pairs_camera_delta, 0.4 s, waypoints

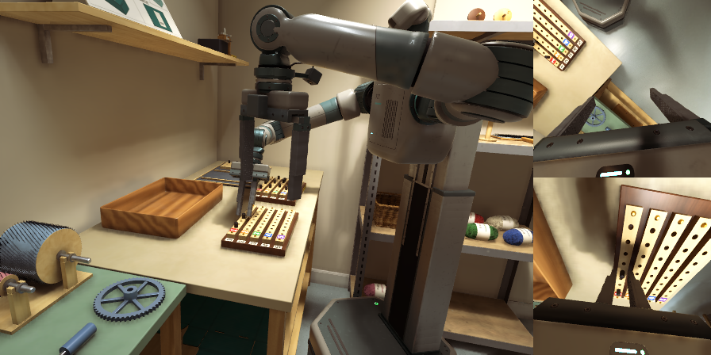R -75 117 1058, -14 97 -18, 97 10 -20, 25. L 3 10 595, -5 96 27, 64 24 -74, 128. Base. Camera 1229, 5 -96 -26

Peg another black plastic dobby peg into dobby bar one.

R: position x=+0 y=-35 z=-2 rotation rx=+0.0 ry=+0.7 rz=+0.2 | L: position x=+0 y=+0 z=+0 | base forward=+0 left=+0 turn_left=+0.0
